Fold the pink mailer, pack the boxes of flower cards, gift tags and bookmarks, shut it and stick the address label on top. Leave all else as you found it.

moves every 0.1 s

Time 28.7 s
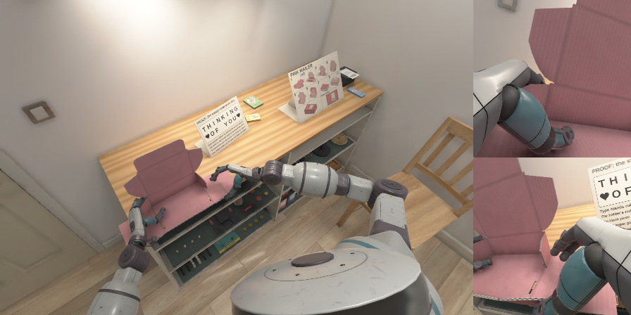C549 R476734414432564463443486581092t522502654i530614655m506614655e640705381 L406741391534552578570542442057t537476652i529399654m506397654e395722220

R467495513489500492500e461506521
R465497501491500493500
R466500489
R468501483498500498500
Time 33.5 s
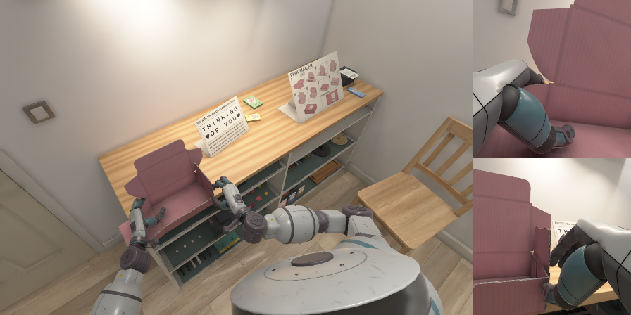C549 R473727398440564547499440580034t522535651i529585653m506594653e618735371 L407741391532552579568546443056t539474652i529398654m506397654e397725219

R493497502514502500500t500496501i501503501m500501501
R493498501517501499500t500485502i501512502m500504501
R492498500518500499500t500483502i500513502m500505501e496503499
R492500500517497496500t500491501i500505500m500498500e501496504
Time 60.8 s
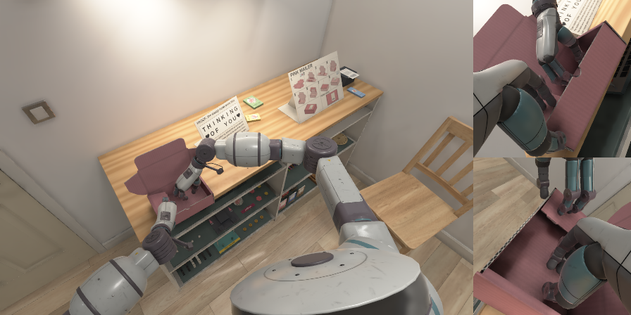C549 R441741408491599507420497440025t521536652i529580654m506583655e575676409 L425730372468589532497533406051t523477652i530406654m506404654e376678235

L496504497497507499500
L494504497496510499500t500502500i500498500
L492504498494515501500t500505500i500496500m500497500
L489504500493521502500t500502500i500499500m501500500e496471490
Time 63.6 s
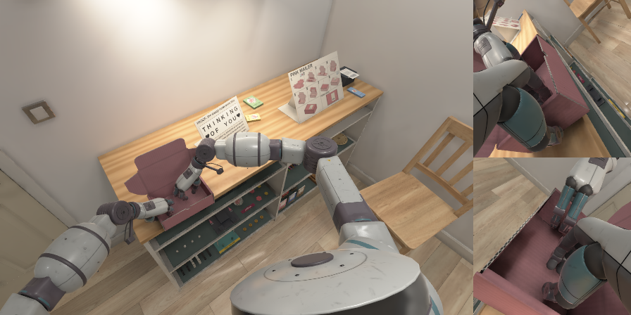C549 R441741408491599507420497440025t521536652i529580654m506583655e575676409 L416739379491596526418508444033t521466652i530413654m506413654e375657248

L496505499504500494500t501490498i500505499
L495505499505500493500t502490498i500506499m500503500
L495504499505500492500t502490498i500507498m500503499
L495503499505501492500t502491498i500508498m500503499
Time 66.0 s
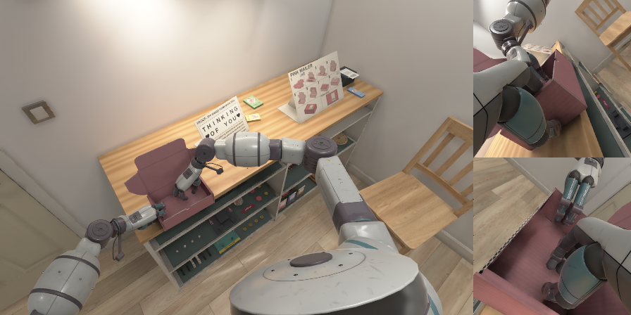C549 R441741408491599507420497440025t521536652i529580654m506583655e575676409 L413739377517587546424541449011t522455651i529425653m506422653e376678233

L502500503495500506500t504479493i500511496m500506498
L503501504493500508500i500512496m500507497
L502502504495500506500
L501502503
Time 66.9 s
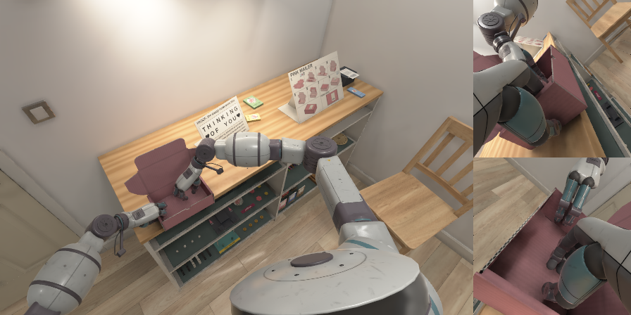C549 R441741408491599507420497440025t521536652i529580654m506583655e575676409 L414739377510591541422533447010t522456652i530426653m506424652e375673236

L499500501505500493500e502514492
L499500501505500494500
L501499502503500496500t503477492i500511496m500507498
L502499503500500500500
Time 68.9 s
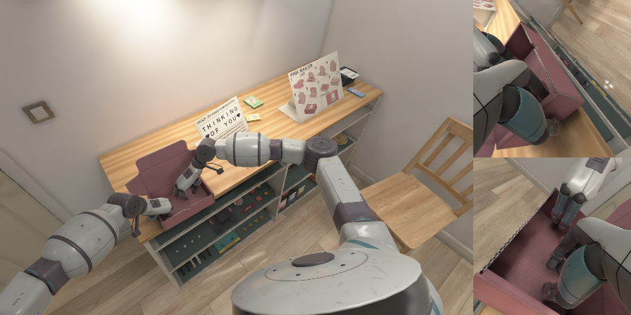C549 R441741408491599508420497440025t521536652i529580654m506583655e575676409 L414739377475596515418487444006t522456653i530429652m506429651e377647255

L496500500507500488500t500499499i500499500m499498500e495520479
L497497501505500493500t500500499i500499500m500498500
L498495502t500502500i500497500m500497500
Li500497500
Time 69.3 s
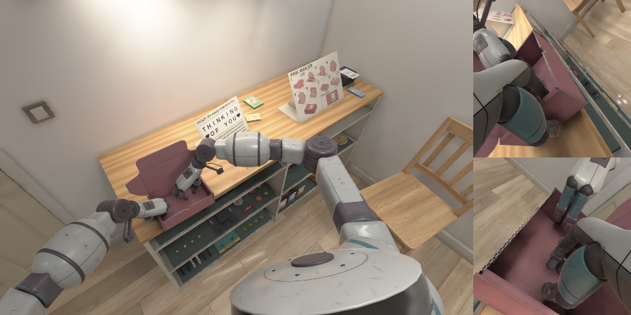C549 R441741408491599507420497440025t521536652i529580654m506583655e575676409 L414738377485596522417500444010t522457652i530427652m506426651e376652249

Li500498500
L499502501i500501500m500501500
Lt500504501i500499501m500498502
Lt500505501i500497502m500497503
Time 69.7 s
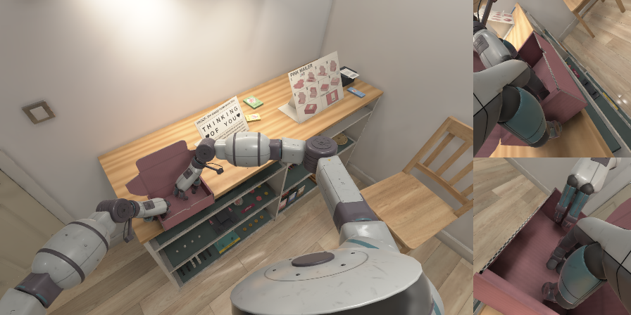C549 R441741408491599507420497440025t521536652i529580654m506583655e575676409 L414737377485596521417500444013t522459652i530425653m506425652e376652249

Lm500496502
L499503502i500497501m500497501
L498504503t500502500
hold
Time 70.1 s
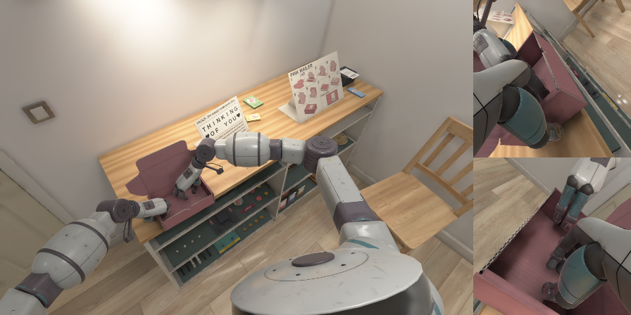C549 R441741408491599507420497440025t521536652i529580654m506583655e575676409 L414738377485596521417500444021t522463653i530421654m506421654e376652249

hold
hold
L499486502
L499471502t500499500i500501500m500501500e499488495
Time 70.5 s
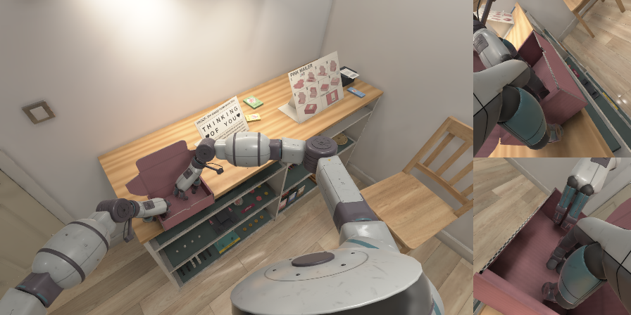C549 R441741408491599507420497440025t521536652i529580654m506583655e575676409 L414736378485597521417500444023t522464653i530421654m506421654e376651249

L499462502t500498500m501500500e500481496
L500467501t500492499i500504499m500502500e500485495
L498474503t500498500i500502500e501487498
L499489502t500497500i500503500m500504500e500495498
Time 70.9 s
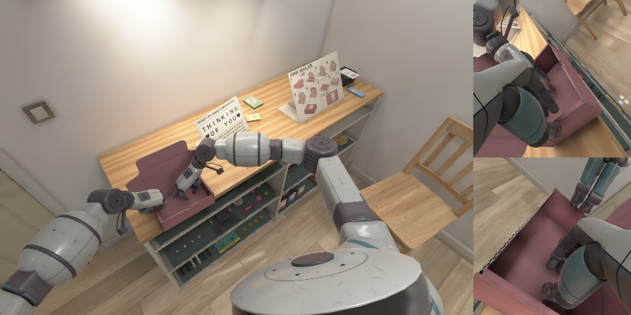C549 R441741408491599507420497440025t521536652i529580654m506583655e575676409 L414722378485596522417499444015t522459653i530424654m506422654e376645247

Lt500498501i500503501m500504501e500498500
Li500504500m500504500
L499502503t500496500i500505500m500505500
L499505502t500495500i500505500m500505500
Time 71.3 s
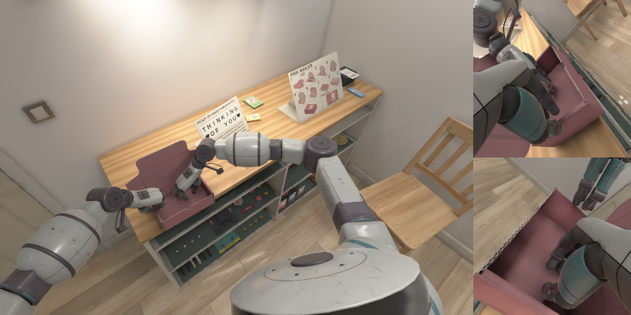C549 R441741408491599507420497440025t521536652i529580654m506583655e575676409 L414720378485596521417499444009t522457653i530428654m506427654e376645247

L499508501t499495500i500505500m500505500
L499509502t499496500i500505500m500505500
L499512502t500495500i500505500m500505500
L499514502t501494498i500504499m500502499
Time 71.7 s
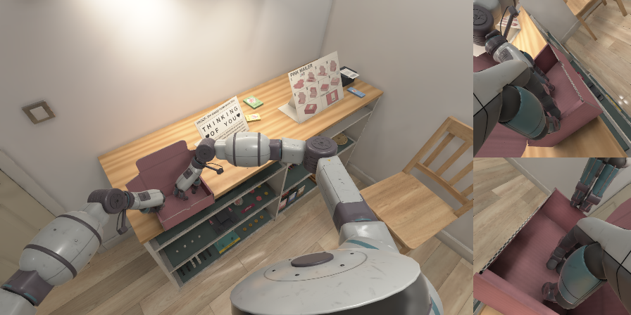C549 R441741408491599507420497440025t521536652i529580654m506583655e575676409 L414723378485596522417500444000t521451653i530434655m506434655e376646248

L498515501t501494498m500501499e500505502
L498517501i500503498e500504502
L498520501e500505502
L497522501e500507502
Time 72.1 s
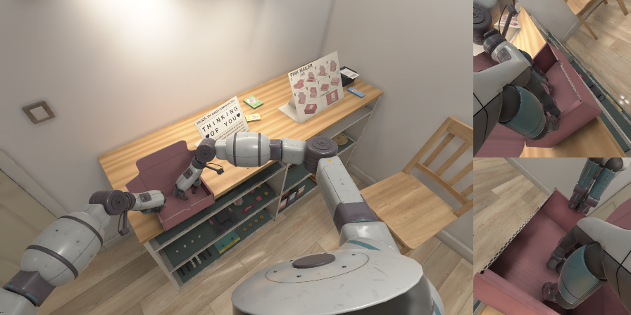C549 R441741407491599508420497440025t520536652i529580654m506583655e575676409 L414724378485596522418500443000t520450653i530433654m506435654e376646248

L497522501e500508502
L497522501e500508503
L497522501e500508503
Le500508503
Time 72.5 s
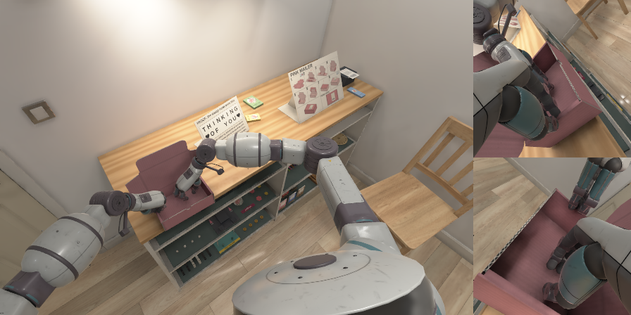C549 R441741407491599508420497439025t519536652i529580654m506583655e575676409 L414725378484596523418500443000t519450652i530432655m506434654e376647248

hold
hold
L496508501t502498500i500503500
L494494500t500501500i500501500m500501500e500495497
L490480497i500500499m500499500e499490489
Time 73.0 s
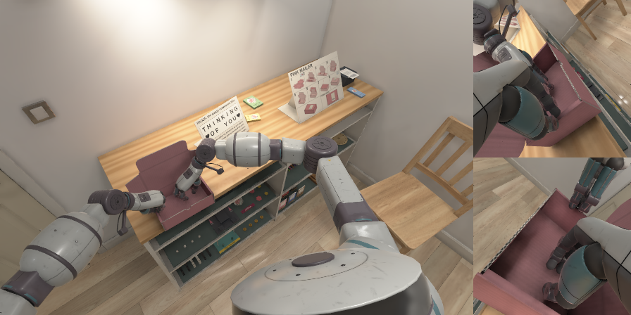C549 R441741407491599507421497439025t520536652i529580654m506583655e575676409 L413722377485596521417499444000t519449652i530431655m506434654e376646247

R502516502501499499500 L483469491501501500500i500500499e498489480
R502510502504496502500 L473472480502500501500t500504500i500496500m500495500e497493470
R499503502508493506500 L463478473503500502500t501508500i500493500m500492500e497496461
R491501501511491508500 L458483469503500502500t502511501i500491500m500490500e497501457
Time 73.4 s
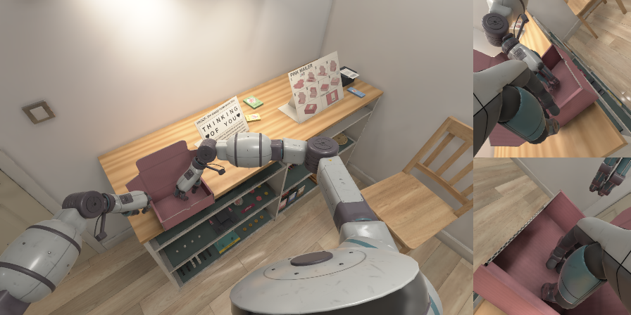C549 R440740408485598513425497434028t521534653i530581654m506583655e576676409 L401711368483595525417500444008t520455652i530427654m506428654e375643235

R482500500512490510500e497503499 L458484469503500502500t502512501i500490500m500489500e499503459
R476501498513488511500i500502500 L465488474t501512500i500489500m500489500e500502468
R473501500513489511500i500505501 L474489482502500501500t501512500i500489500m500489500
R478504505509492507500 L487499491t500510500i500491500m500490500
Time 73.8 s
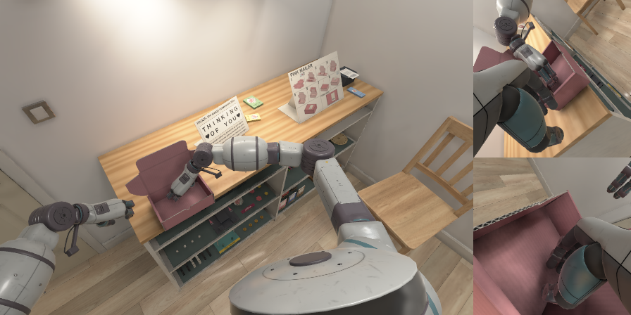C549 R430740408468591526436499423029t521533653i530582654m506583655e573679409 L388706359481594529417501444037t521470653i530413654m506414654e375644221

R483501514505496504500 L495499498
R486502519i500501500
R487502520e484500498
R488501519e486499498
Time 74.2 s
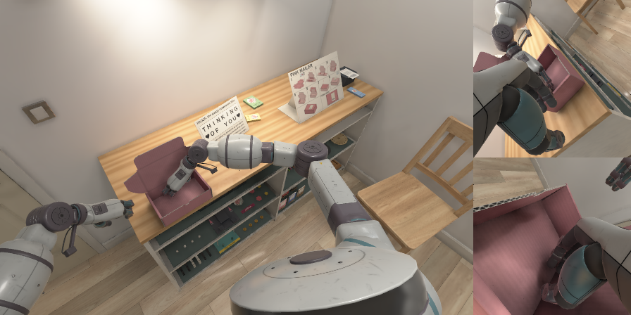C549 R424740416466590527438500422030t522533653i530583654m506583655e567680408 L388705359481594528417500444045t521475653i530410654m506409654e375644220

R489499515e487498499
R497492504e497495501
R505480494500501500500t500498500i500502500m500503500
R514468486499503499500t500495500i500505500m500506500
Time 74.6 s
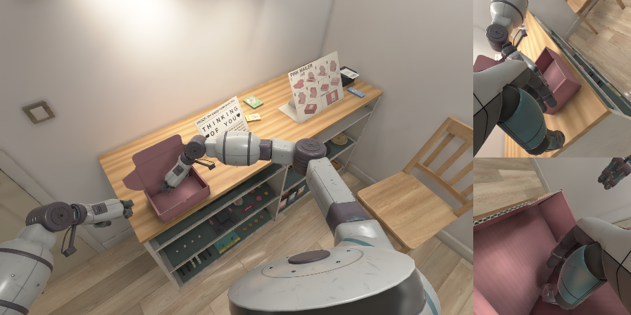C549 R423734416466590527437500422032t522532653i530585655m506585655e566678408 L388706359481594528417500444045t521475653i530410654m506409654e375644220

R520463482498506497500t500493500i500507500m500507500
R523461482497508496500m500505500e522472506
R524464483495509495500e521471505
R520472487495508496500
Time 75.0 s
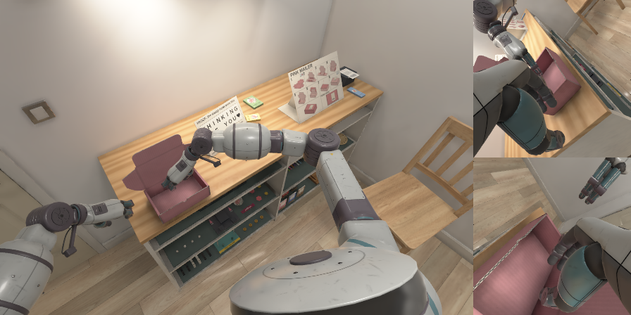C549 R433719409474593527429500430045t521526653i530591655m506591655e575668410 L388706359481594528417500444045t521475653i530410654m506409654e375644220

R514480490497506497500
R507491495498503498500
hold
R500501500
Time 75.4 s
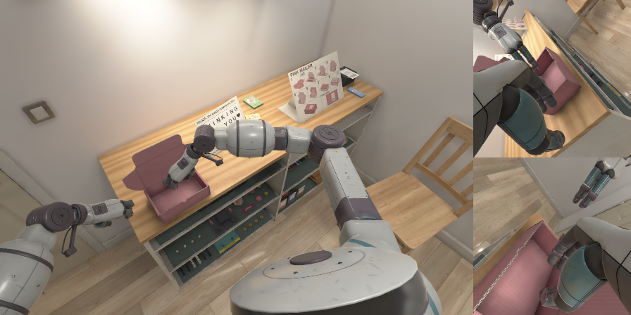C549 R436715407477594526426500433045t521526653i530591655m506591655e578664411 L388706359481594528417500444045t521475653i530410654m506409654e375644220

hold
hold
hold
R501500499 L501499499
R501499499 L501499498
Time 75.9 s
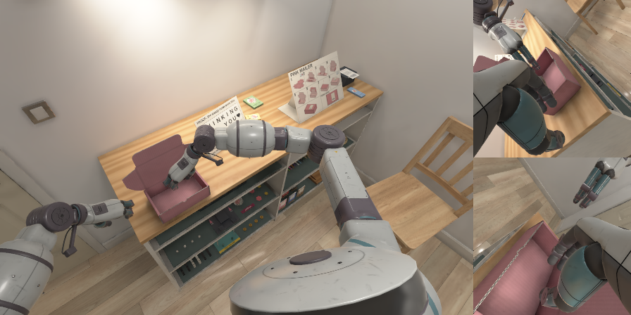C549 R436715407477594525426500433045t521526653i530591655m506591655e578664411 L388705358481594528417500444045t521475653i530410654m506409654e375644220

R501499499
hold
hold
R502500501500502500500 L500500500i500499500
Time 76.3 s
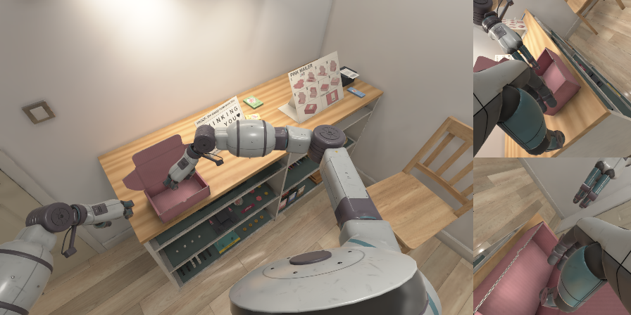C549 R436714407477594525426500433045t521526653i530591655m506591655e578664411 L388705358481594528417500444045t521475653i530409654m506409654e375644220

R512496504499509500500t500496500i500503500m500504500 L503498497t501504500i500496500m500496500
R524491508499519500500t500493500i500507500m500507500 L507497494500501500500t501508500i500493500m500493500
R537485512498529499500t500493500m500507500 L510496492500502500500t500510500i500490500m500490500
R546483514498535499500i500504500 L510495492t500511500i500489500m500490500
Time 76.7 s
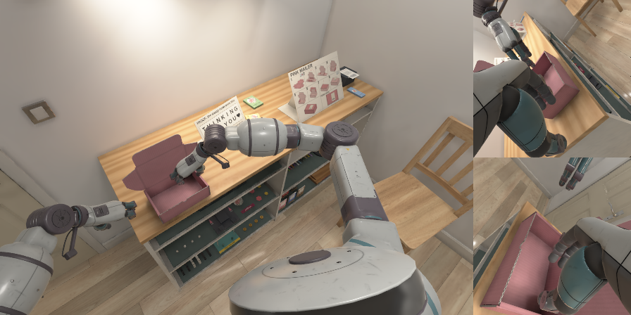C549 R448710411487595529409500459058t521519653i530597655m506598655e589660411 L391704356481594529416500445062t521483653i530400655m506400654e375644218

R548481517498539500500e546480494 L510495491500502500500t500511500i500489500m500489500
R548483519498540500500e542483493 L511496490500502500500t500511500i500489500m500489500
R547483521498540500500 L513496489500503500500t500510500i500490500m500490500
R548485522497540500500 L513496487499503500500t500507500i500494500
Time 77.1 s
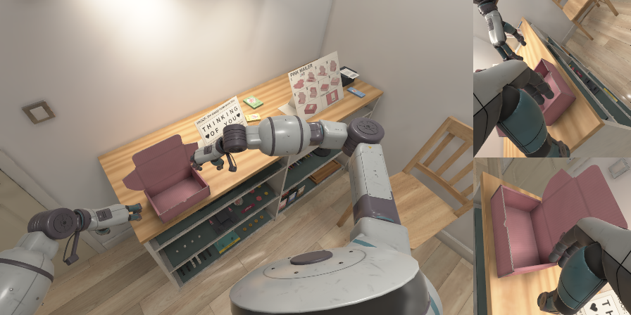C549 R469703419503596529401499514060t521518653i530598655m506599655e606653408 L396702352482594530415500448089t521496653i530387655m506387654e375643214

R547484524498541500500 L514493487499503500500
R547486526498542500500e518492495 L515493487500503500500
R547488527498543500500e514491496 L515494488500503500500e501497491
R546489529498543500500e509492497 L514494488500503499500
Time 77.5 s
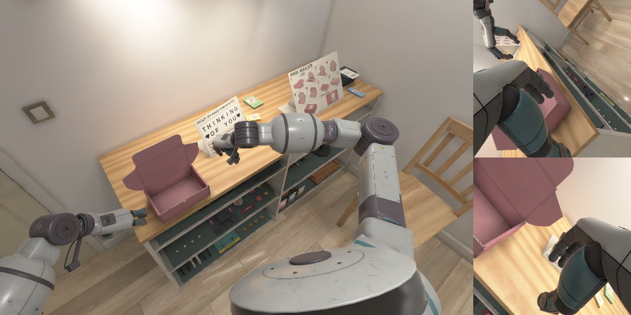C549 R489697430515597519427499568060t521518653i530598655m506599655e616651405 L402699346483594530412500452093t521499653i530386655m506385654e376643210

R545488532499543501500e507492497 L513493488500503499500
R546492533499543501500 L514496487499503500500e501501492
R545492535499543501500 L512494490499503500500
R545497536499543500500 L511499490499503499500
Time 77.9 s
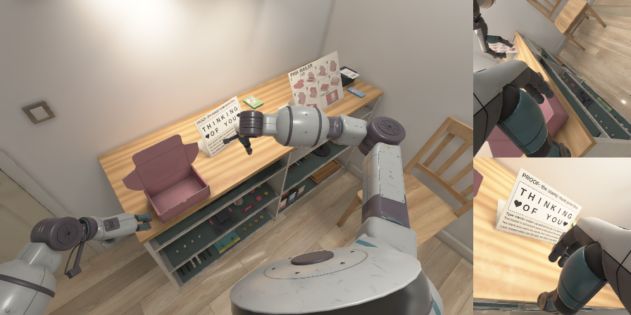C549 R508694443519598505479499598060t521518653i530598655m506599655e619649404 L408697341484594530410500455093t521499653i530386655m506385654e377643206

R543494537500543500500e495498502 L508496493
R542495535500542501500e495497502 L508497493500502500500e501498495
R534496529500534501500e494498502 L507497494
R525496521500524500500 L506495495500501500500
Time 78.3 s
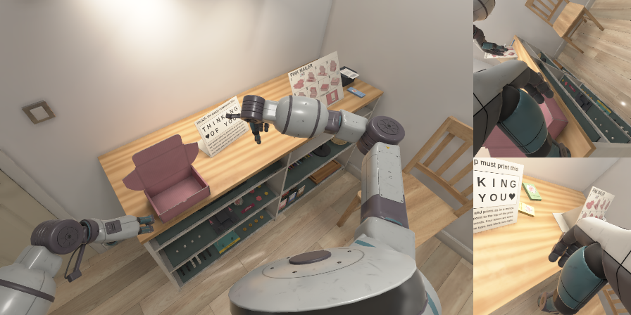C549 R524692456515599495532500595060t521518653i530598655m506599655e619649404 L411695339485594531410500457093t521499653i530386655m506385654e377643204

R513499511500513499500 L504499496
hold
L500501500
hold
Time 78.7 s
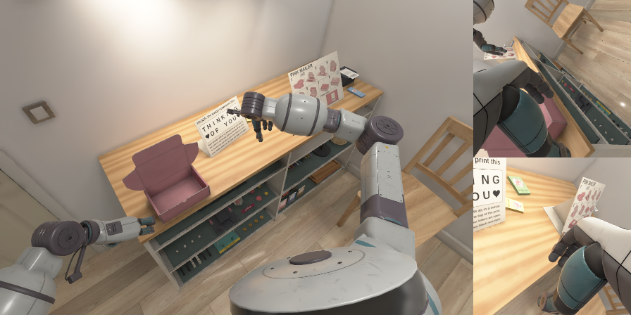C549 R526692458515599494539500592060t521518653i530598655m506599655e618649405 L411695338485594531409500458093t521499653i530386655m506385654e377643203

hold
hold
B500499500
B501498499
B503495498
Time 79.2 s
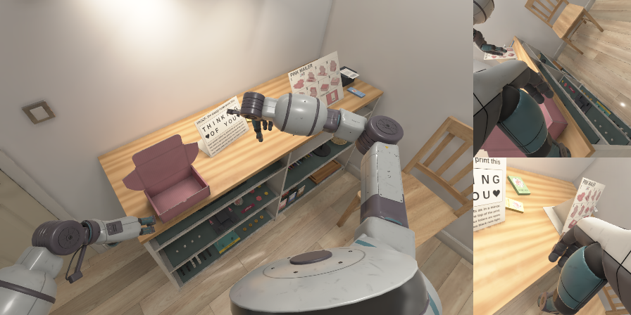C549 R526692458516599494539500592060t521518653i530598655m506599655e618649405 L412695338485594531409500458093t521499653i530386655m506385654e377643204

B505493497
B506490497
B508487496
B509485495
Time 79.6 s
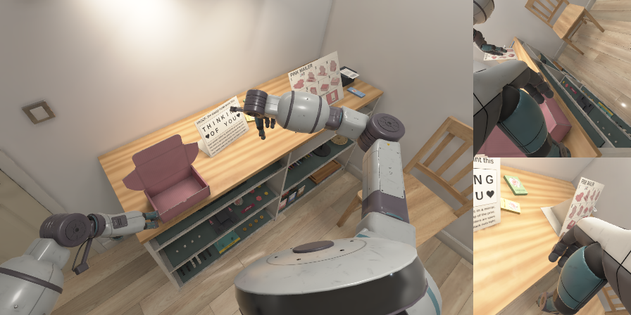C549 R530692462516599494540500592060t521518653i530598655m506599655e621649409 L414695344486594531409500459093t521499653i530386655m506385654e379643209

B511483494
B512481493
B513478492
R501501501 L500500501 B514476492
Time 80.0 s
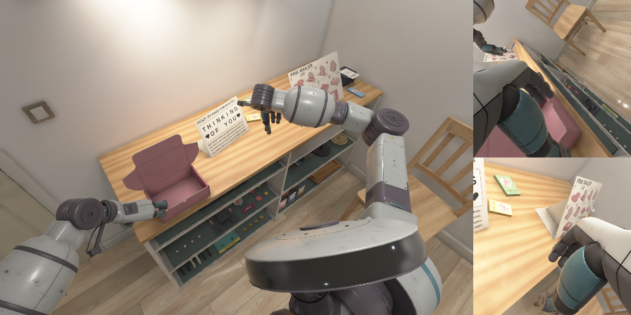C549 R537692471516599493542500591060t521518653i530598655m506599655e628649416 L420695355486594531408500460093t521499653i530386655m506385654e381643221

B516474491
B517472490
B518470489
B519468489
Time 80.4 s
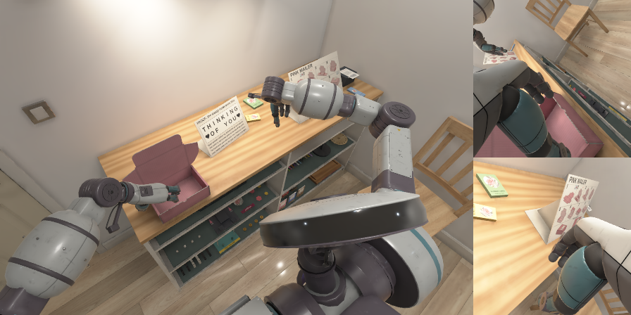C549 R549692484515599493544500590060t521518653i530598655m506599655e638649425 L428695371487594532407500463093t521499653i530386655m506385654e386643238

B520466489
B521465488
B522463487
B523462487
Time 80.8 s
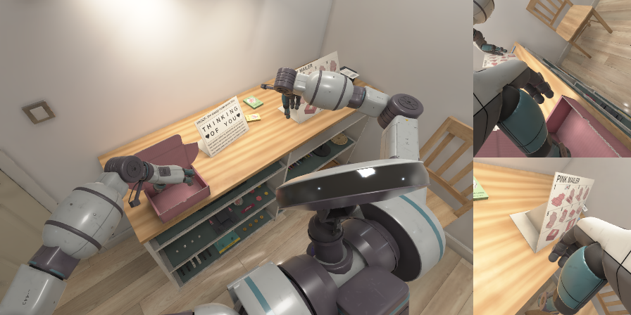C549 R564692499515599492547500588060t521518653i530598655m506599655e651649438 L439695390488594532406500466093t521499653i530386655m506385654e393643259

B523461487
B523460486
B524459486
B525459486
